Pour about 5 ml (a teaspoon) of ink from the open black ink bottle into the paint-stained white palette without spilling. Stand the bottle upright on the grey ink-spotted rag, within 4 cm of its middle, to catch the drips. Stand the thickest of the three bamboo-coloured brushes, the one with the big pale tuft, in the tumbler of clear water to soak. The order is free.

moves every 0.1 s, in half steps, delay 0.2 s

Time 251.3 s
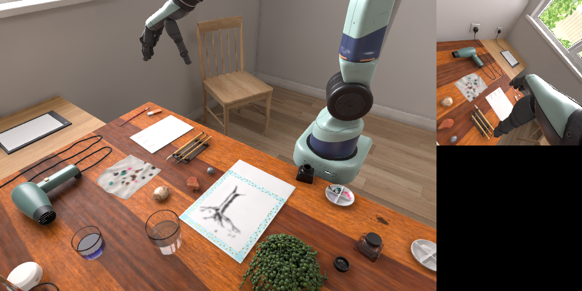C539 R463556413499600499404499529096t515488623i521606624m504606625r487607622l472604602e585495422

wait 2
Ri501500500r500489501l500498501
Ri502500500m501500500r500458494l502476507
Ri502500500m502500500r502437467l506446496
Rm502500500r503449447l507439468
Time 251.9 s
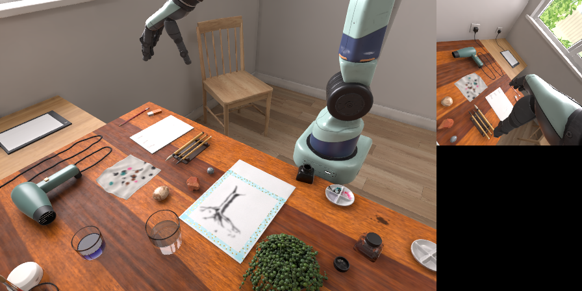C539 R463556413499600499404499529096t515488623i522605624m504606625r487599622l472602603e585495422

Rr502477457l505461455
Rl501489465
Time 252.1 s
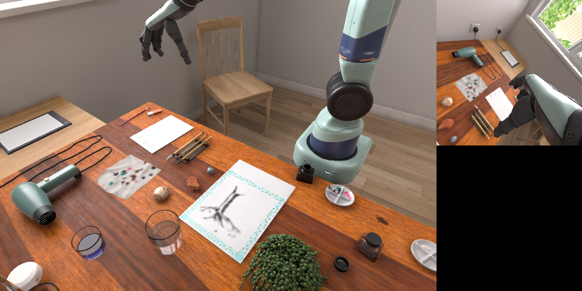C539 R463556413499600499404499529096t515488623i523605624m505606625r488562613l474577609e585495422

Rr500500496l500500486
Rt500501500i501499500m500499500r500501495l500501493
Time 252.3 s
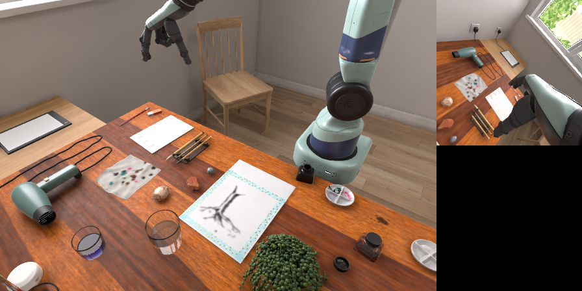C539 R463556413499600499404499529096t515488623i523606624m506606625r490539572l479537570e585495422

R506502499498498499500t500512501i500487501m500488500l501501496
R511506498498494499500i500492501
